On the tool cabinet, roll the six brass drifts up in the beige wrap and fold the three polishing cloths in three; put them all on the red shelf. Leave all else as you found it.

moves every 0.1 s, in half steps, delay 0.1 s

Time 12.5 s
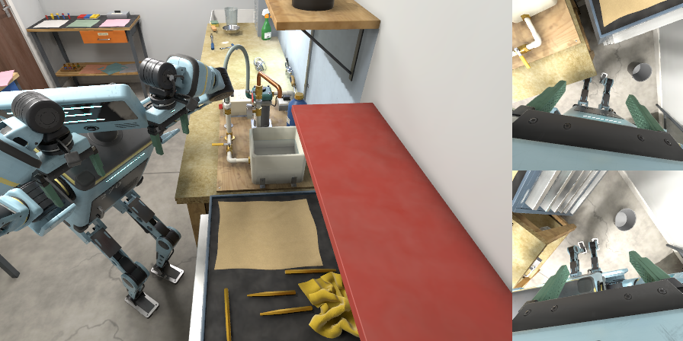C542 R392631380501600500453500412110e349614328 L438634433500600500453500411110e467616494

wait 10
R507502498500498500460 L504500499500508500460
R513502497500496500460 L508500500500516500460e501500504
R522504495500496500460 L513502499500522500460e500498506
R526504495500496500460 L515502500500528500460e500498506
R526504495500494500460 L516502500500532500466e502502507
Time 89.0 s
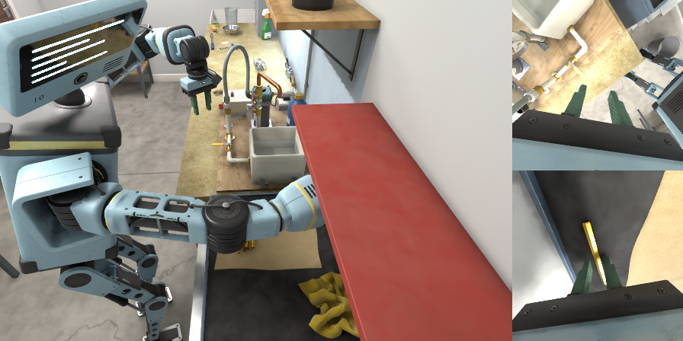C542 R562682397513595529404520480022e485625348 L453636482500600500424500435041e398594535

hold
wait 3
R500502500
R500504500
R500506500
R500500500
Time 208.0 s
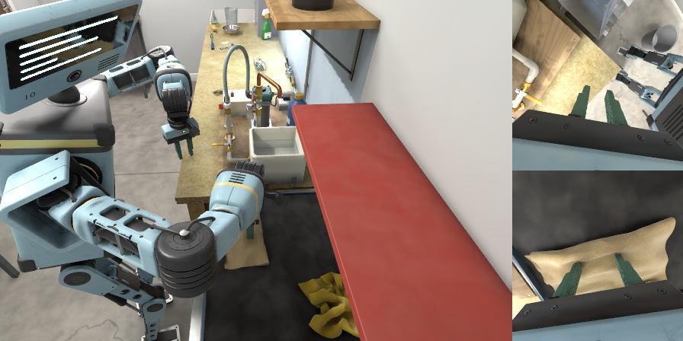C542 R497682390500600500508500400062e472610319 L439664453500600499415500447028e413609526

R515504500
R515504500
R515504500
R513506499
R515504500
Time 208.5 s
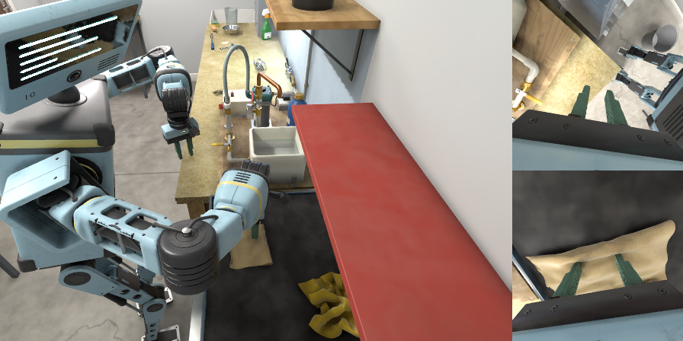C542 R500682390500600500509500400062e473610320 L439664453500600499415500447028e413609526

R515504500
R515504500
R515504500
R515506500
R515506500
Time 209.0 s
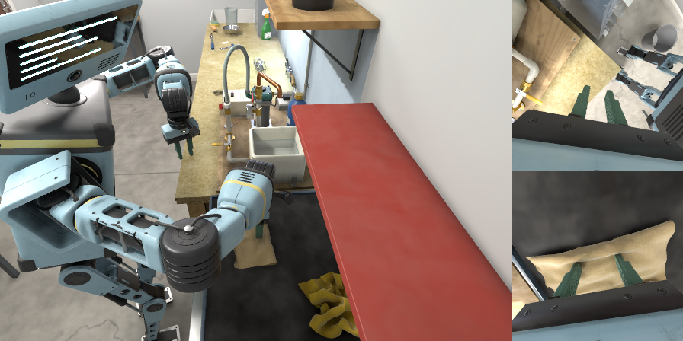C542 R504682390500600500508500400062e474610321 L439664453500600499415500447028e413609526

R515504500
R515504500
R510504501
hold
hold
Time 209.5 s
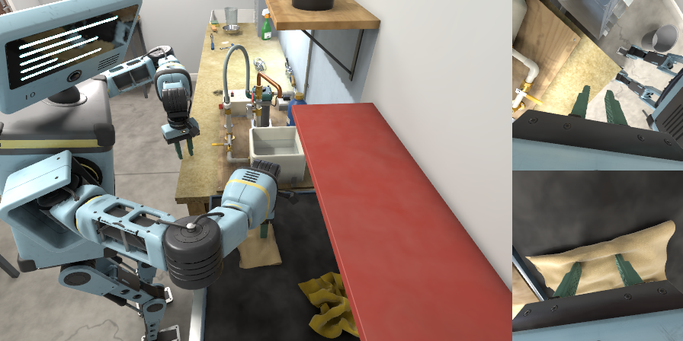C542 R507682390500600500509500400062e474611322 L439664453500600499415500447028e413609526

R502490501500500500528
R502480499
R501478498498508499500
R498482499498518499500
R498488501500526500500
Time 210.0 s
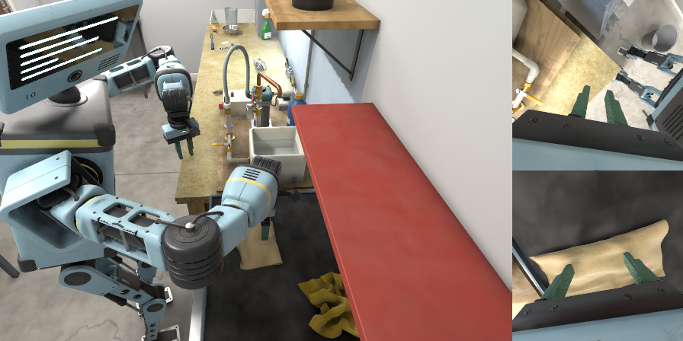C542 R507678390500600499504499400090e474609322 L439663453500600500415500447028e413609526

R500492500500530500500
R500496500500532500500
R500496500500532500500
R498496499500532500500
R498496499500532500500
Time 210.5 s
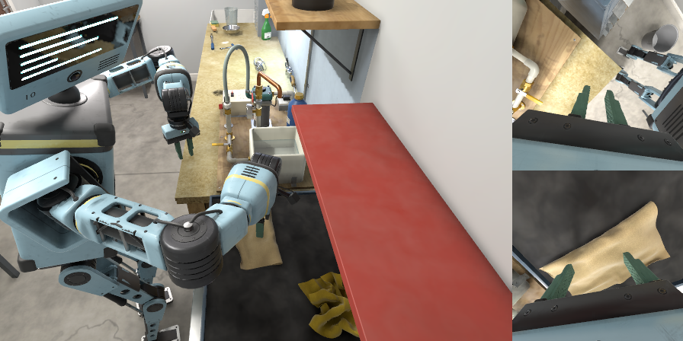C542 R507676390500600499476499403090e474609321 L439664453500600499415500447028e413609526

R498496499500532500500e498492499
R498496499500532500500
R498498499500532500500
R498500499500532500500
R500498500501532498500
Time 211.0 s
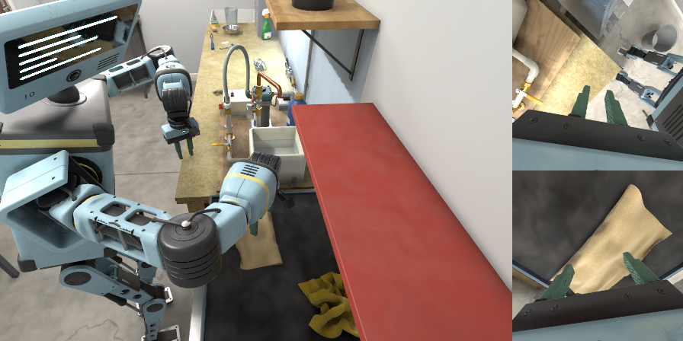C542 R506675390499600500447499415090e473608321 L439664453500600499415500447028e413609526

R500498500499530498500
R498500499498530499500
R498500499500532500500
R498500499500532500500
R498502499500532500500e500496500
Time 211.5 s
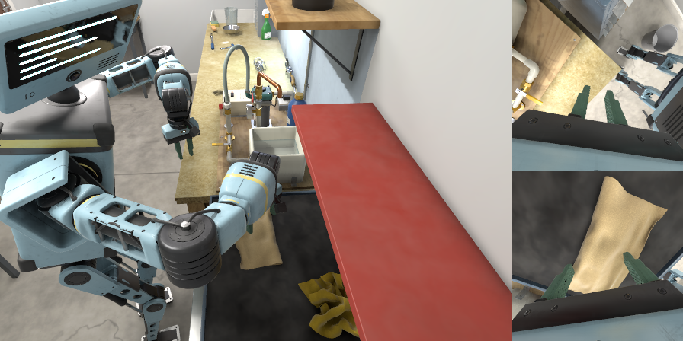C542 R506675390500600500424500435090e473608321 L439664453500600499415500447028e413609526

R498504499500532500500
R500502500500532500500
R500502500500532500500
R498504499500532500500
R498504499500530500500
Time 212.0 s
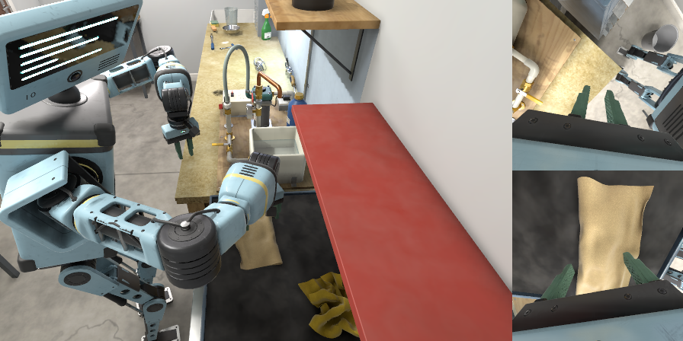C542 R505675390500600500408500461090e473608321 L439663453500600499415500447028e413609526

R498504499500530500500e499494502
R500504500500528500500
R500502500498524499500
R500504500498518499500
R500502500500512500500
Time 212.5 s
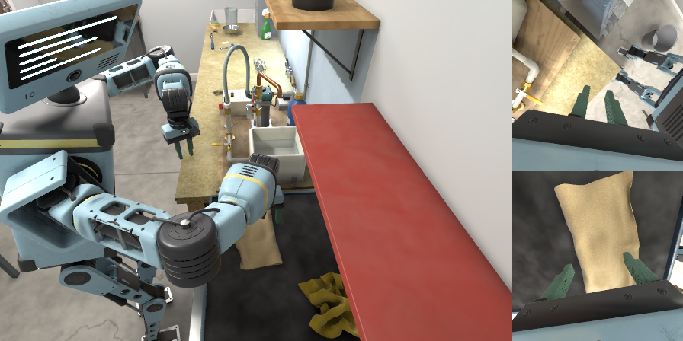C542 R505676390500600499401500486090e473607321 L439664453500600499415500447028e413609526

hold
R500500500500502500500
hold
hold
R500502500
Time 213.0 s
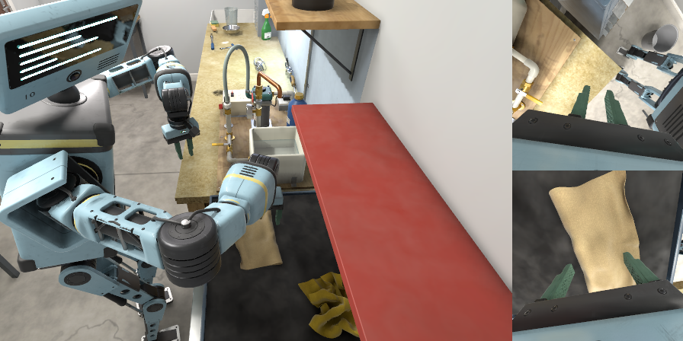C542 R505677390500600499401500490090e473607321 L439664453500600499415500447028e413609526

R500506500
R500510500
R500512500
R500512500
R500512500
